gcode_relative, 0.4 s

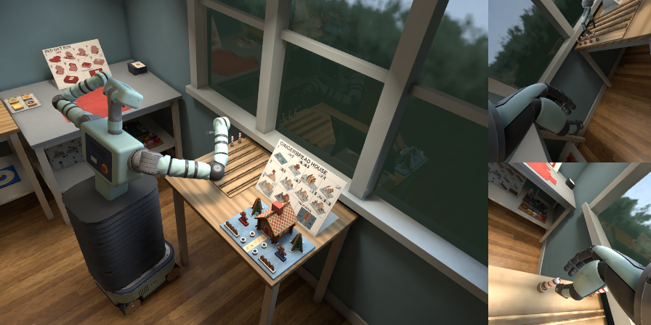R 577 -175 104, 0 1 -100, 61 79 1, 26, tips 13 20 104, 17 59 105, 4 58 105. L 336 330 220, 0 0 -100, -88 48 0, 22, tips 12 -22 105, 18 -57 105, 4 -57 105. Base. Camera -578 -1328 1297, 60 49 -64, 66 -75 5

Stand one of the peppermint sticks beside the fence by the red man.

T1 G91 G1 X-1.6 Y0.9 Z-31.7 A0.0 B0.0 C0.0 S26.0
T2 G91 G1 X0.0 Y0.0 Z0.0 A0.0 B0.0 C0.0 S21.6
